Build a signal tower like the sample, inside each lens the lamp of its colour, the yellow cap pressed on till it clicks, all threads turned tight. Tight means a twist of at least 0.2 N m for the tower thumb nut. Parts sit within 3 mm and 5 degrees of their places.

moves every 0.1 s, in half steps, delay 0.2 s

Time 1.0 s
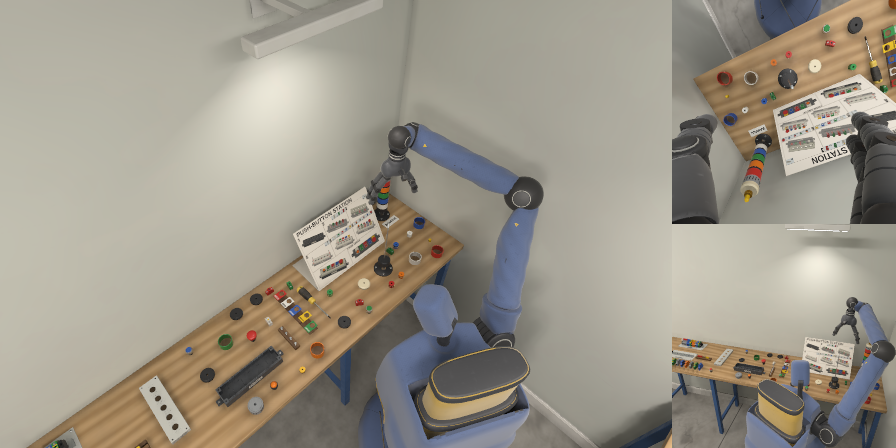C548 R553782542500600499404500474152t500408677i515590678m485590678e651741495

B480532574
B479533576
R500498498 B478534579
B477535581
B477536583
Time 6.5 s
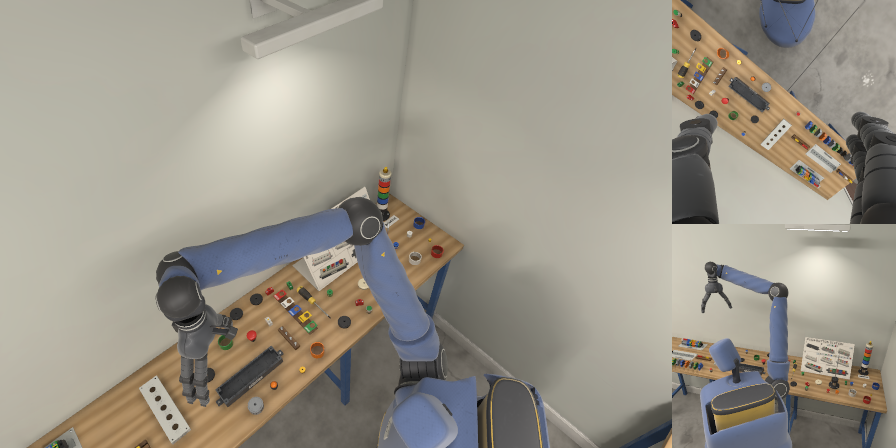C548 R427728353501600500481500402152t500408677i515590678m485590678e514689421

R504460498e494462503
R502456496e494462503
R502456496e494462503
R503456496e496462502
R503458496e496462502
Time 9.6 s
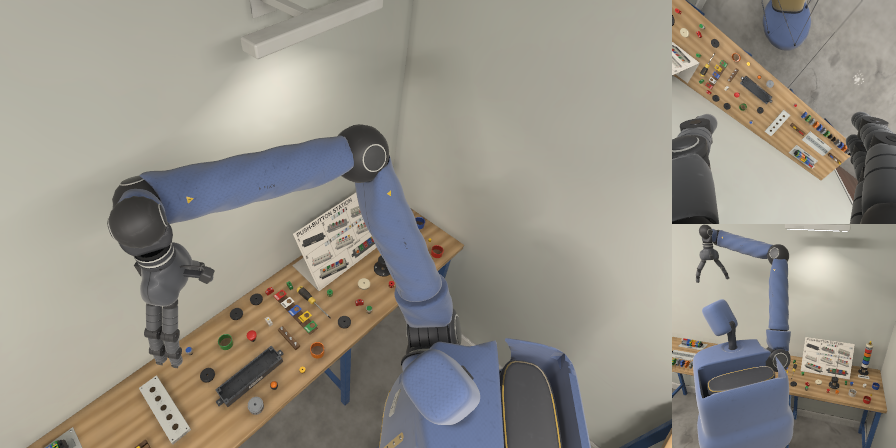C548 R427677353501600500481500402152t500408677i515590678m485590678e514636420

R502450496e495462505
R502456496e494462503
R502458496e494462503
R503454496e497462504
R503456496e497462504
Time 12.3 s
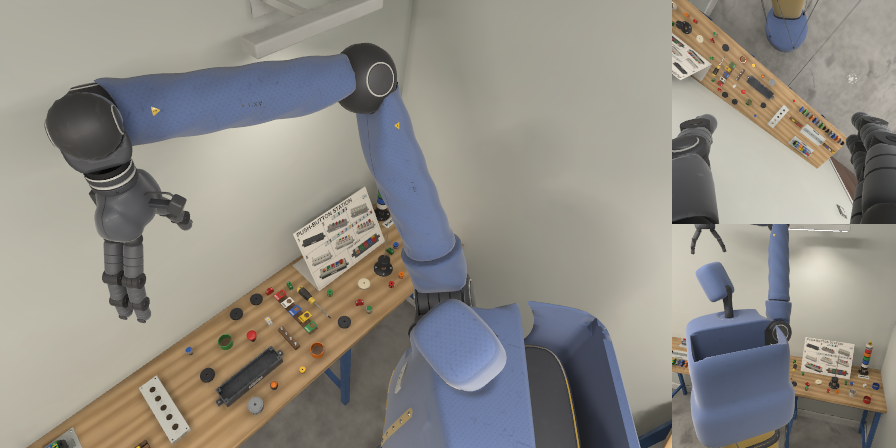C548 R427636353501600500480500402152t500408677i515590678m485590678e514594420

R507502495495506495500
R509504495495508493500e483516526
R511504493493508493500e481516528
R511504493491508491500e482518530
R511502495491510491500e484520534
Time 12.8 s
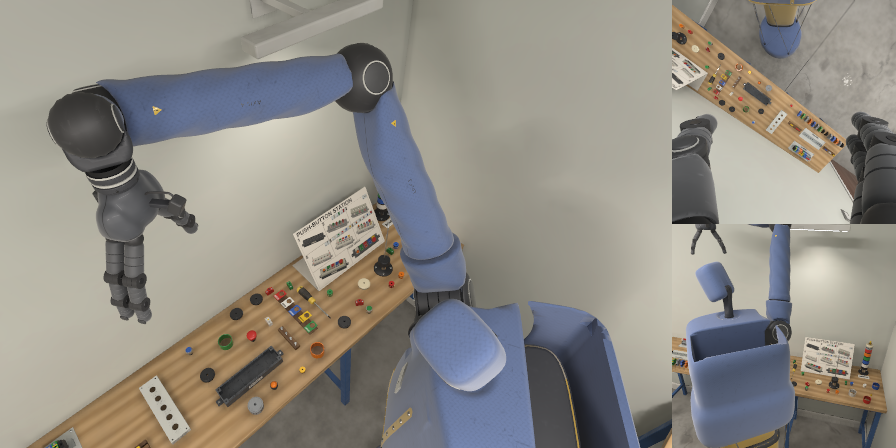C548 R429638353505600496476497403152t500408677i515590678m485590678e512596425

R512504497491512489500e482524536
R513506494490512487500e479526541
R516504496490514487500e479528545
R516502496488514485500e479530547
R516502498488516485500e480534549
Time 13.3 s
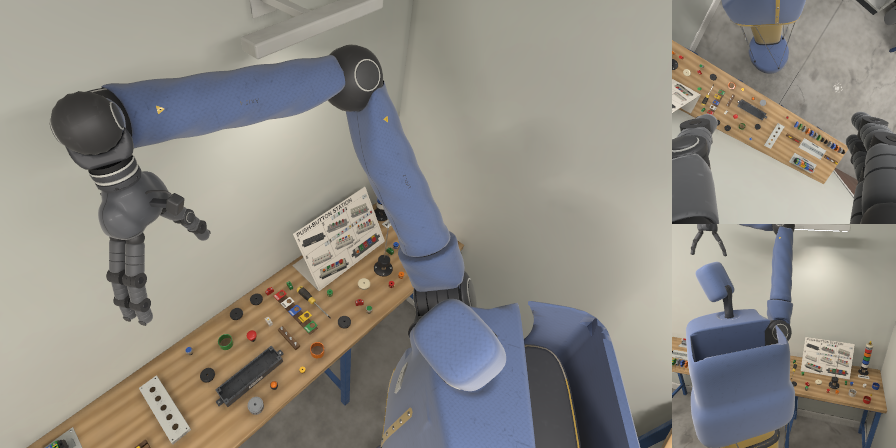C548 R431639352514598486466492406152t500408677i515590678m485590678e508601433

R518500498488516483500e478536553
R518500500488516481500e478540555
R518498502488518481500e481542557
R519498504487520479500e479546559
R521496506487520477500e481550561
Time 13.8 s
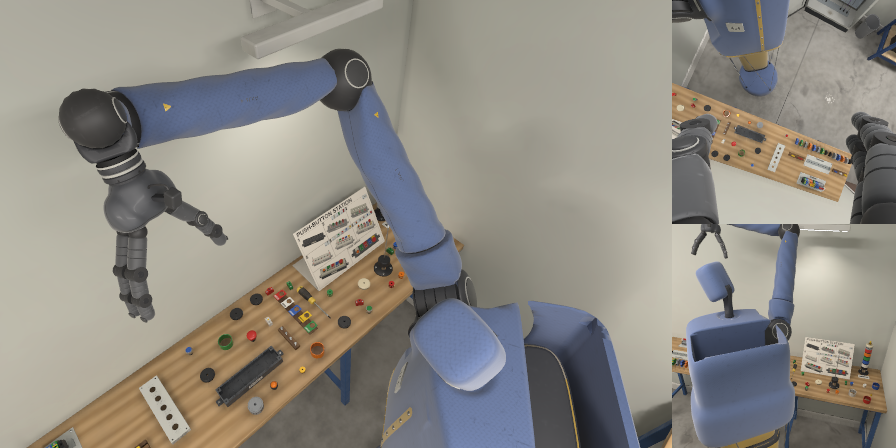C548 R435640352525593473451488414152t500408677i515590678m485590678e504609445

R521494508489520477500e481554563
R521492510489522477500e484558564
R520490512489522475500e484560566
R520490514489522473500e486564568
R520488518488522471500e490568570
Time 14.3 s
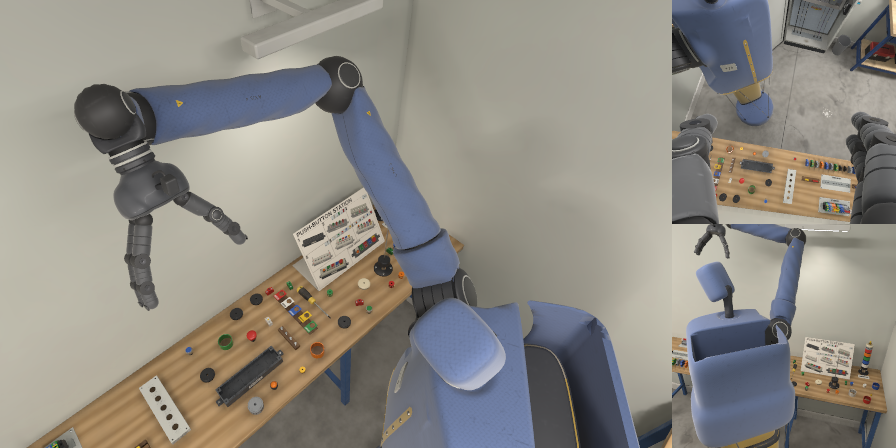C548 R440639355536583458433492426152t500408677i515590678m485590678e501620459

R519488522490524471500e492570569
R519486526490524471500e494574569
R519486528492524469500
R520486530492524469500
R518486532492524469500
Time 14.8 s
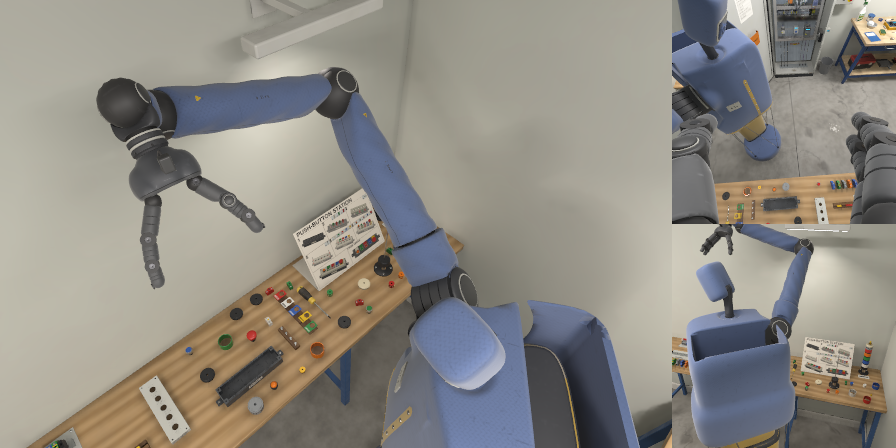C548 R445636361545568442418506443152t500408677i515590678m485590678e500635476

R518486536494526466500
R517488540494526466500
R517488542494526466500
R517490542496524464500
R515490544495526462500
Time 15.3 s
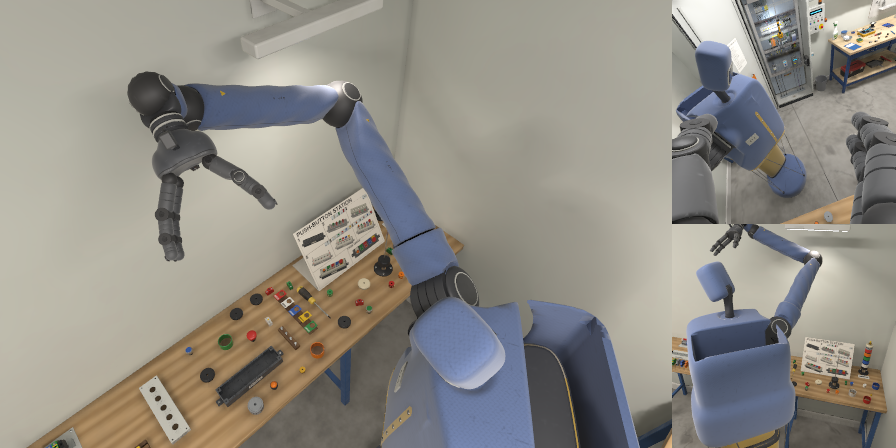C548 R449633370547552429412527461152t500408677i515590678m485590678e504653492

R514494547496526464500e533586558
R516496550498526464500e541588555
R518498550497526462500
R516498550497526462500
R514502551499526462500e553576542
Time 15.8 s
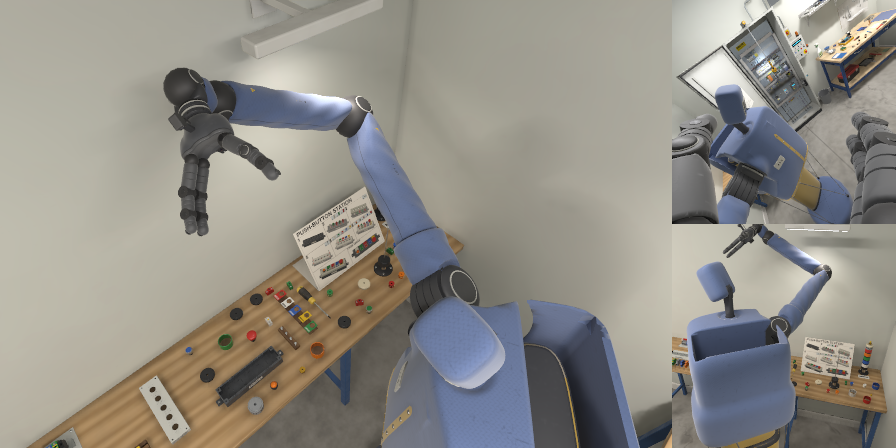C548 R453630383543534416419555481152t500408677i515590678m485590678e514673507

R514508551499528460500e557578541
R512516549499528458500e567574538
R508524547501528456500e571570534
R504532546502528453500e570562528
R499540542502526453500e569558524
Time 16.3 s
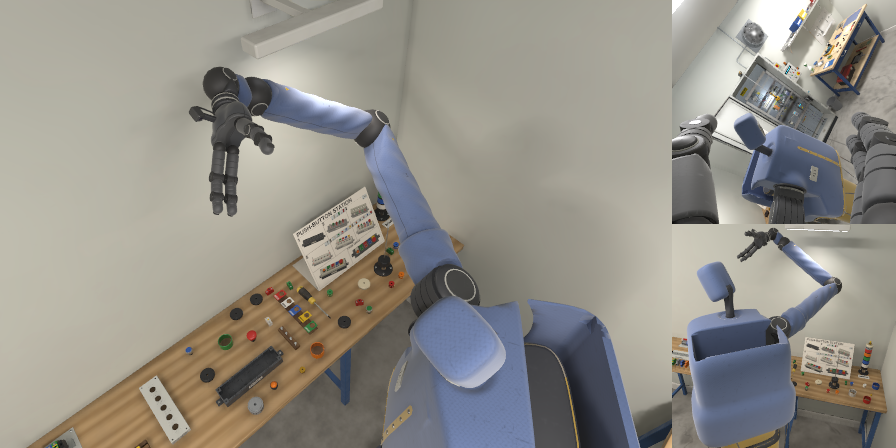C548 R456632398529519406442582498152t500408677i515590678m485590678e529692518

R497546541502526451500e573554521
R497550539504528451500e575550519
R501552538504528453500e576542513
R502554536504528453500e580534510
R504556534504528451500e582530510
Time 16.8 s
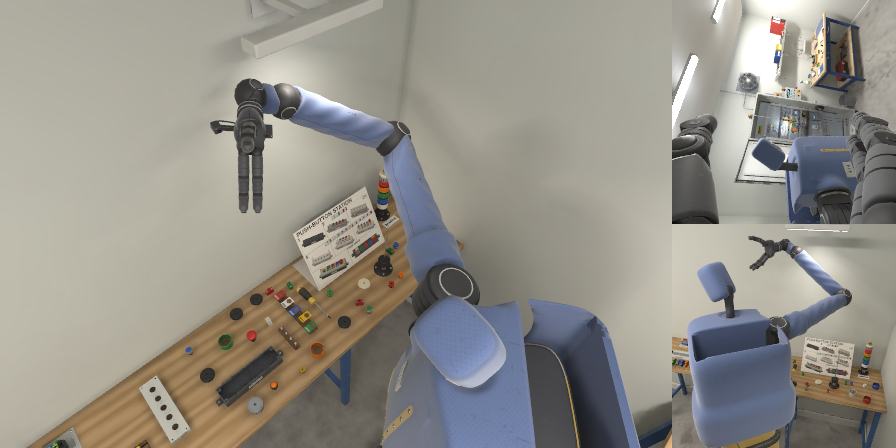C548 R455644412508511401490599510152t500408677i515590678m485590678e547706524

R504558534504528453500e579526507
R506562532504528453500e581520502
R508564531504528453500e580514498
R512564531504526453500e578508497
R514566529507526455500
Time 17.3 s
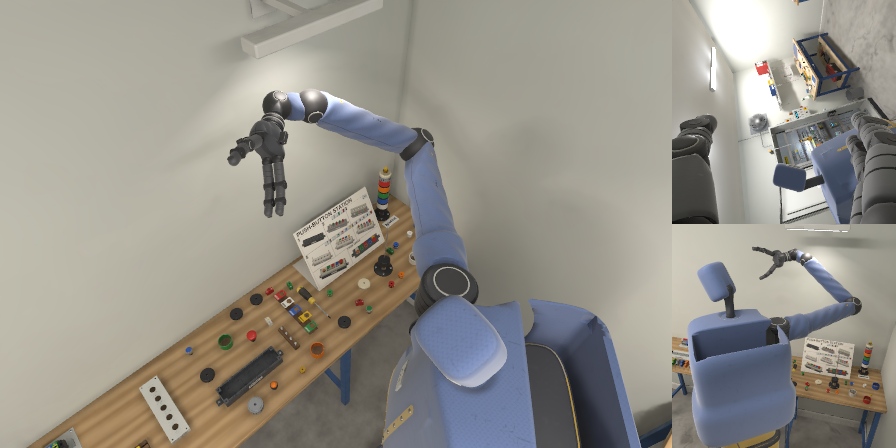C548 R455661423488514402538592508152t500408677i515590678m485590678e567714525

R516568528507528455500
R518566528507528457500
R521564526507528457500
R523564525507528457500e567486486
R525562525507528459500e567480486
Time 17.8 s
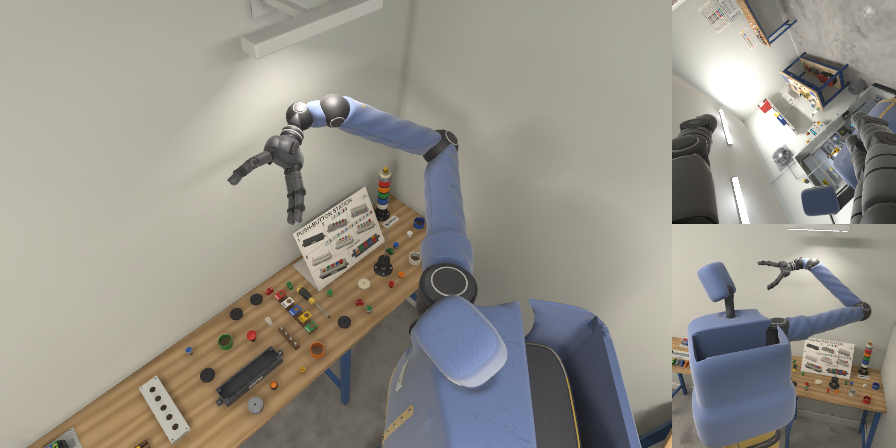C548 R458680432472526408574567497152t500408677i515590678m485590678e586715524

R530570529509532455500e573474483
R536568528509532457500e572472481
R535558526508528463500e560476483
R533554524508526465500e548474482
R531550524510526467500e544468483
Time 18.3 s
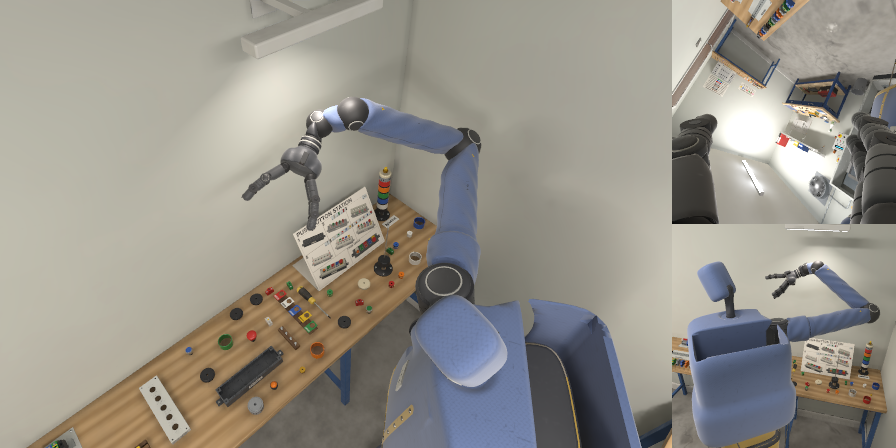C548 R464698440461543419590536476152t500408677i515590678m485590678e603710520

R535548522510526467500e544468483
R537544522508526469500e544470481
R537540522509524471500e540466481
R539538519509524473500
R536534518509524475500
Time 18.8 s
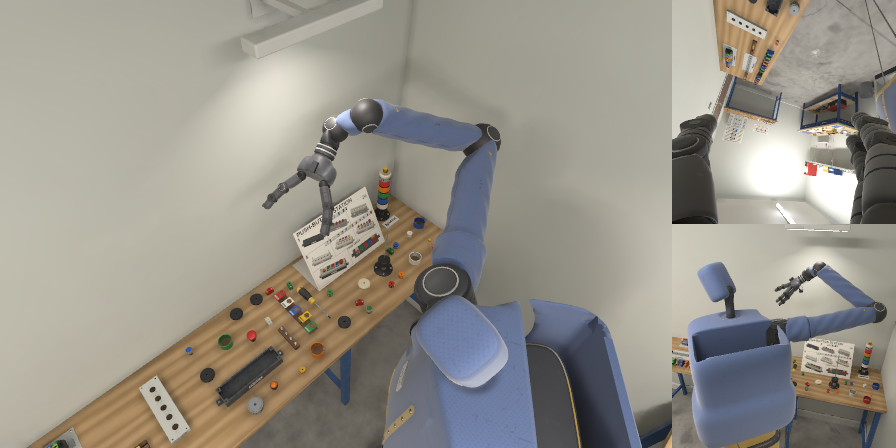C548 R473713448459561432589510455152t500408677i515590678m485590678e615703516

R536532518509522477500e532468480
R536528518509520477500e526464481
R534524518510520479500e526464481
R534522514510518481500e524466481
R532520512508516481500e520468483
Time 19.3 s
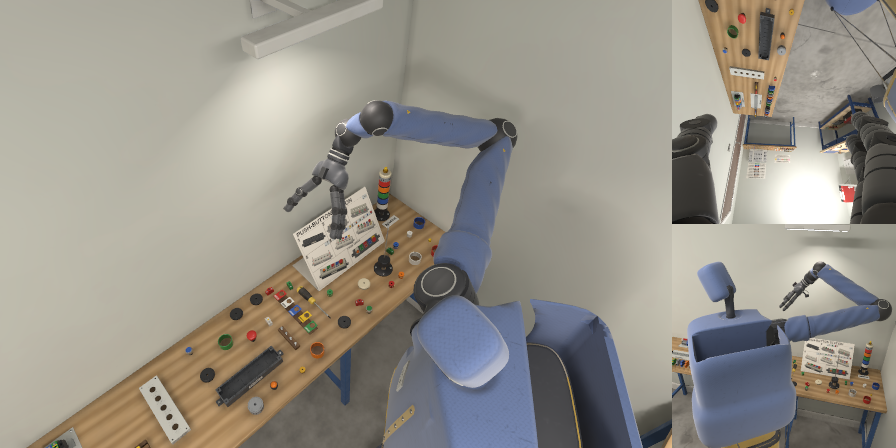C548 R483723455461574446577494437152t500408677i515590678m485590678e623695511

R530518513508516483500
R528514513508514485500
R527510509506514487500
R525510507507512489500
R521508508505510489500
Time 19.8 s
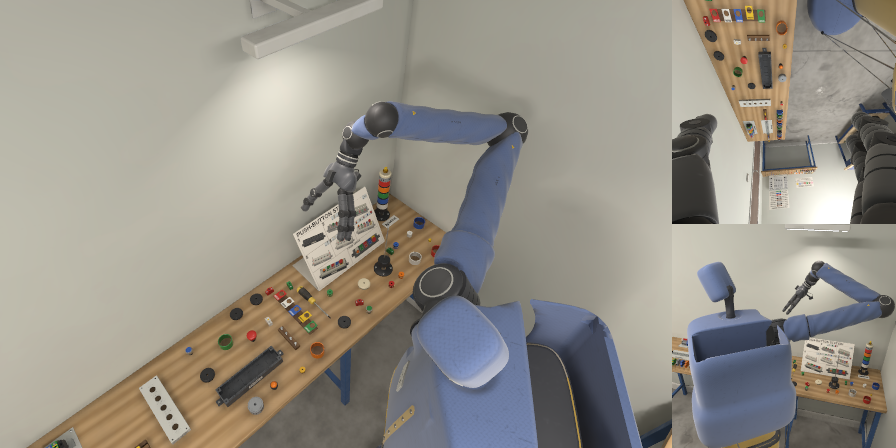C548 R492729460466584457565487425152t500408677i515590678m485590678e627688507

R519506506505508491500
R515504504505508493500
R512502503503506494500
R510502501501504494500
R506500499502502496500
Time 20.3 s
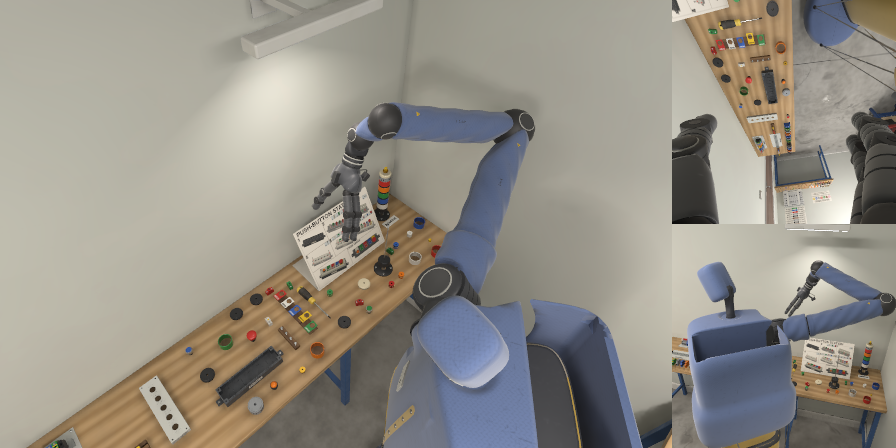C548 R497732463470588464556486418152t500408677i515590678m485590678e630684505

R504498498502502500500
hold
hold
hold
hold
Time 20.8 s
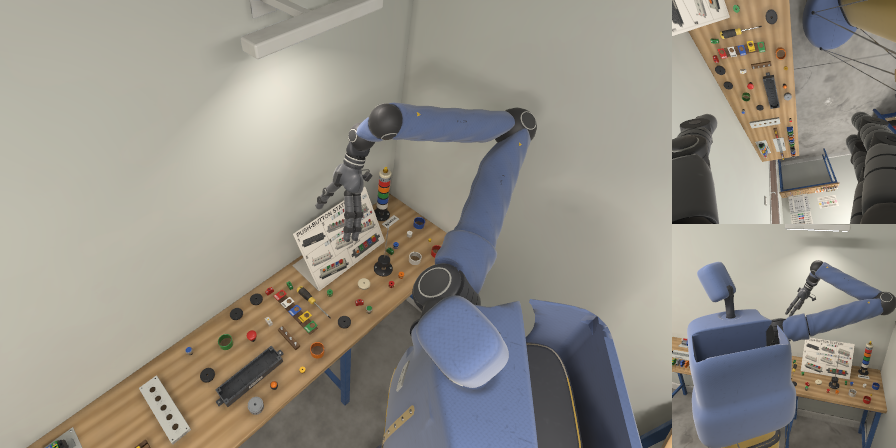C548 R498733463471590466553486417152t500408677i515590678m485590678e630682504

hold
hold
R499496494
R501494492
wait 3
R511502511t500507500i500494500m500494500e529470472
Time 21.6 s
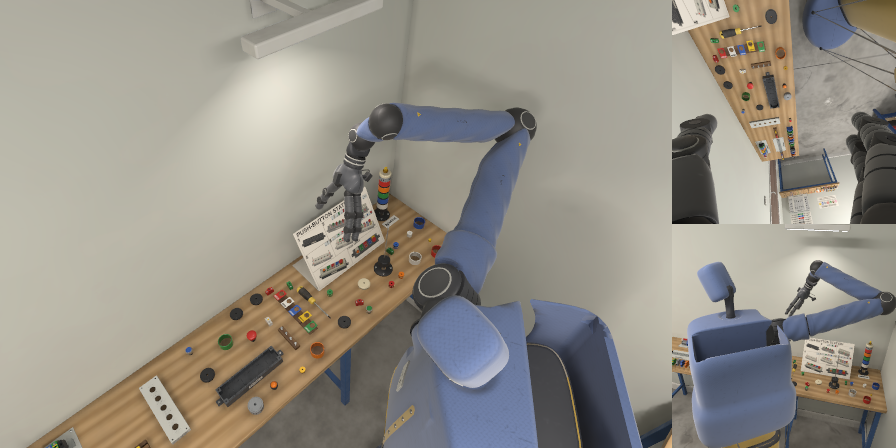C548 R498732463471590466553486417152t500408677i515590678m485590678e630682504

R524508529t500512500i500488500m500488500e552446449
R542522547t500511500i500489500m500489500e564458444
R554538560t500509499i500490499m500490499
R557554570t500507499i500489499m500489499
R557562572t500506500i500489500m500489500
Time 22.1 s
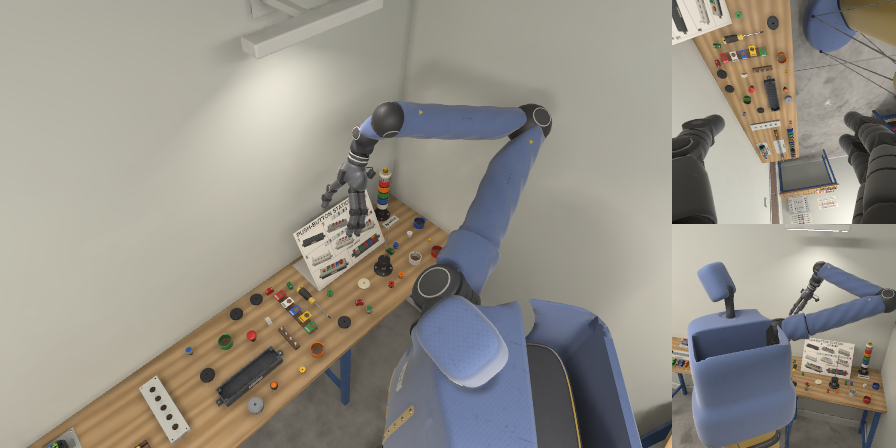C548 R503735469471590466554485417138t500419677i515579679m485579679e638675497

R553564568502500498500t500506500i500488500m500488500
R552566566t500507500i500487500m500487500
R550568564t500508500i500488500m500488500
R550568562t500508500i500488500m500488500
R550570564t500508500i500488500m500488500
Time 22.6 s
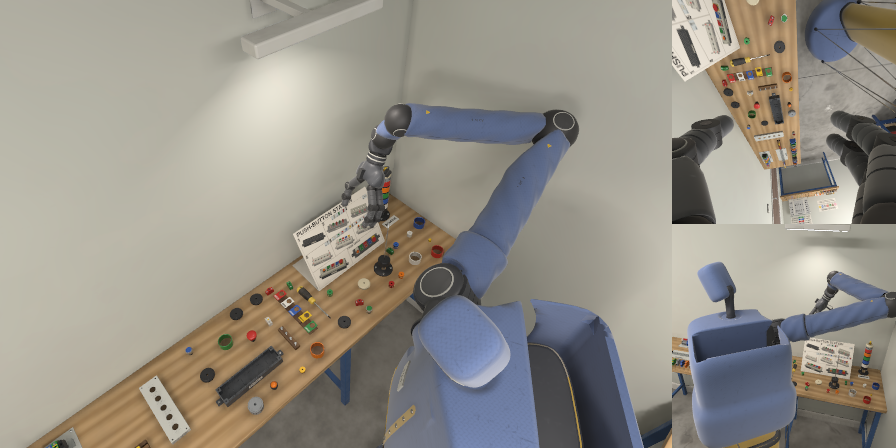C548 R518752489471589465554484417111t500429677i515562678m485562678e651673487

R550572566t500509500i500488500m500488500
R550574564504502498500t500509500i500488500m500488500e502502500
R550574562t500510500i500488500m500488500e498506504
R548572563t500510500i500488500m500488500e493506509
R548572563t500511500i500488500m500488500e488506514
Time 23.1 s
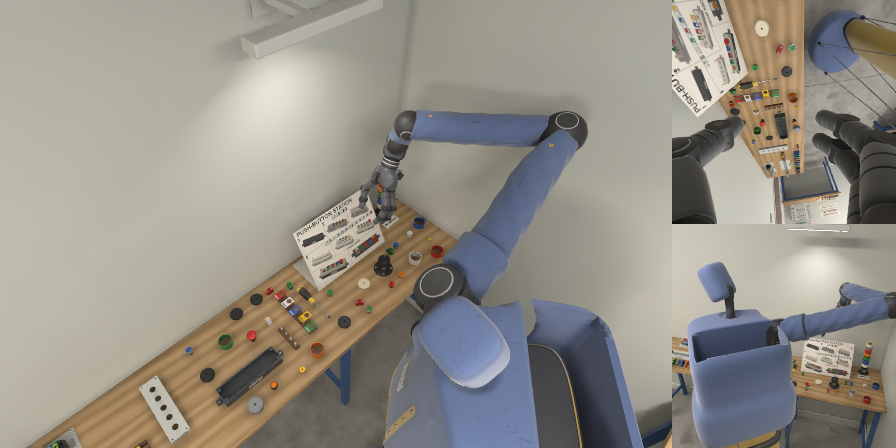C548 R532772507471589465553485417081t500442677i515545678m485545678e654673484

R546572561504500498500t500512500i500489500m500489500e484508518
R546572561t500512500i500495500m500495500e481510522
R546572561504498498500t500512500i500496500m500496500e477516527
R546574563506498497500t500512500e471516530
R546576563t500502499i500496499m500496499e471518530
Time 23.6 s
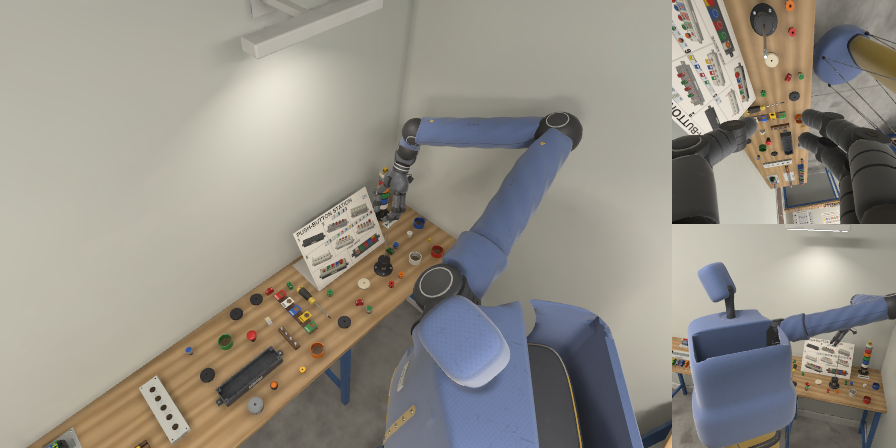C548 R546793525472590466553485417048t500459677i515529678m485529678e652675487

R546574561506498497500t500509497i500491498m500491498e468520532
R544574561506498497500t500502500i500499500m500499500e462524537
R544574563505498495500t500509498i500496499m500496499e460528539
R542576561505498495500t500500501i500505501m500505501e459536541
R542576561507498495500t500500501
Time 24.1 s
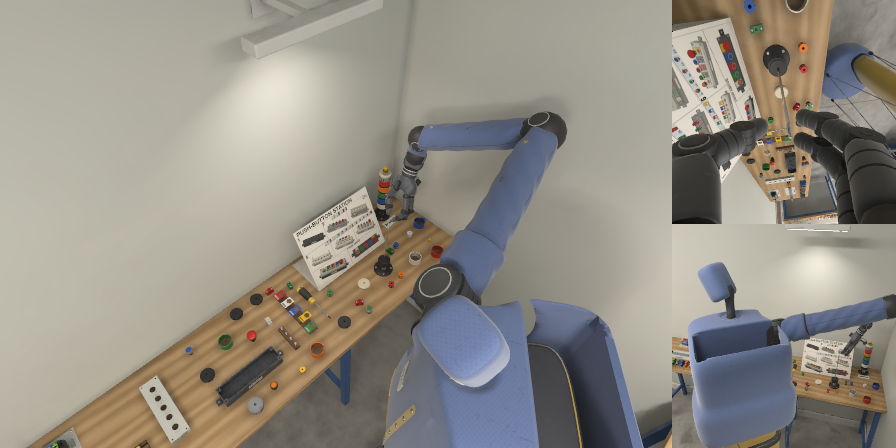C548 R558812540474591467555486418031t500470675i515523677m485523677e645679494

R542576561508498497500
R541576559508498497500
R539578558507498495500
R537580558507498495500
R535582558505498495500e447560541
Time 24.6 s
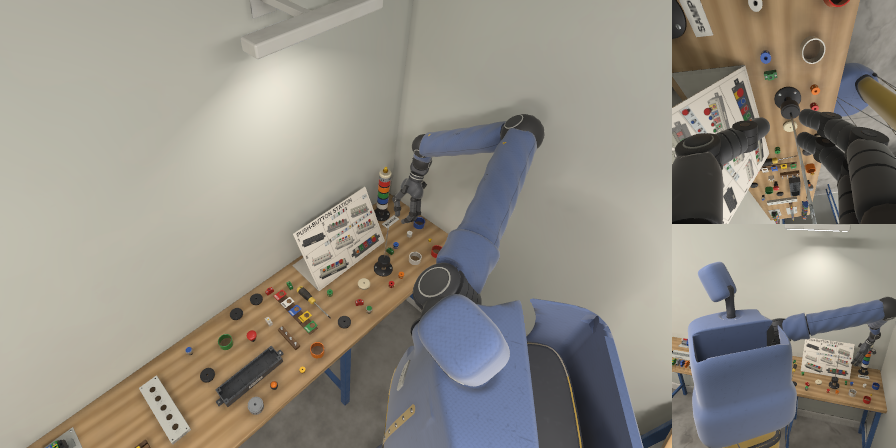C548 R570833558477592470556487418033t500472676i515527678m485527678e635688503

R537582556505498495500e443570541
R535584554506498497500
R533584552508498497500
R530584545
R523580538
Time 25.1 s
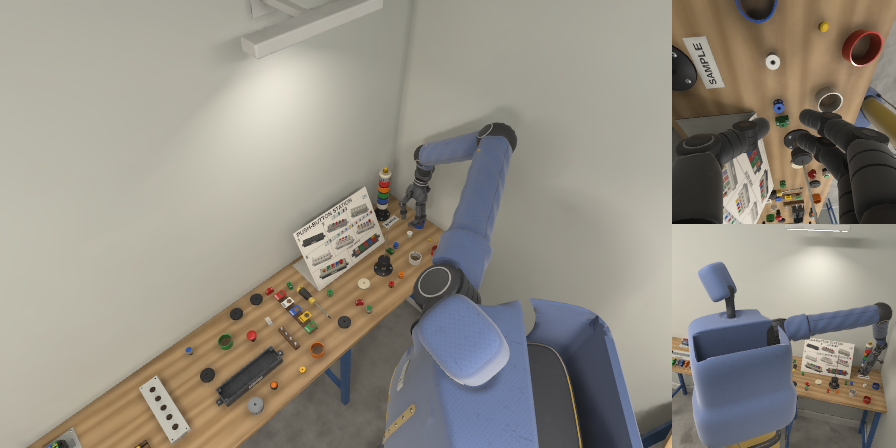C548 R583859576481594473558489419033t500472676i515527678m485527678e622702513

R513562525
R503542510
R500518500
R498502496502500500500
hold
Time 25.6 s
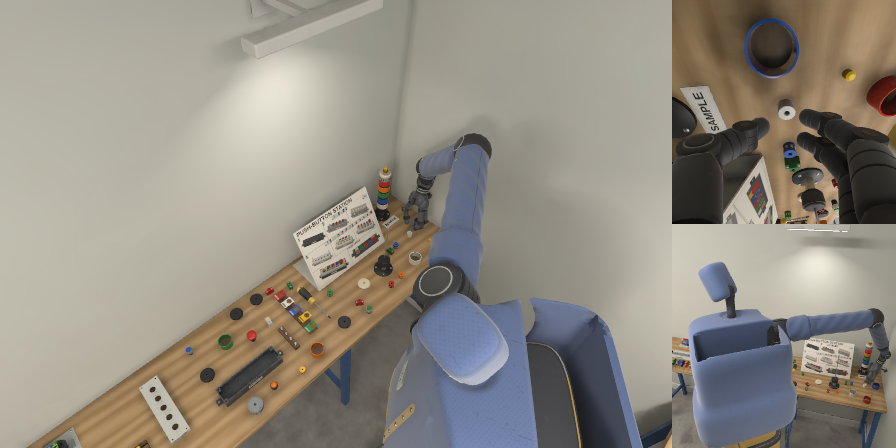C548 R589878585482595474559489420033t500472676i515527678m485527678e610715519

hold
hold
hold
R500496498
R500496498
hold
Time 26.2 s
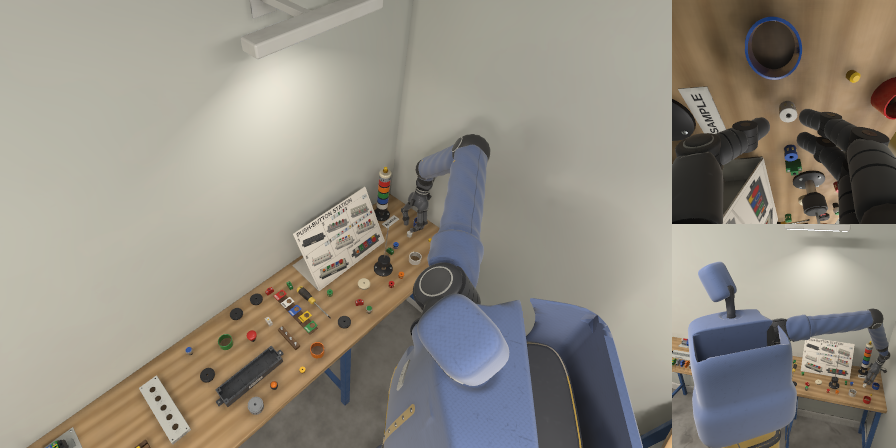C548 R588879586482595475559490420033t500472676i515527678m485527678e609716519

hold
R501508492
R501520488
R501530488
R501534488
R501530490
R501518494
